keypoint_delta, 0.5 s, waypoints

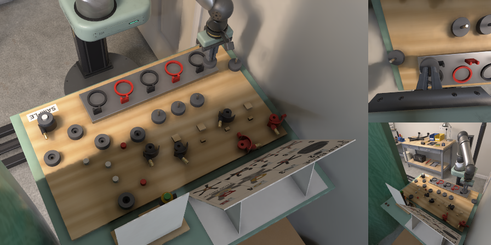R 174 1087 901, 0 100 0, -87 0 -49, 6. Camera 1988, 6 86 50, 100 -7 0

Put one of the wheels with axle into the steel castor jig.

R463526545494499498505499504
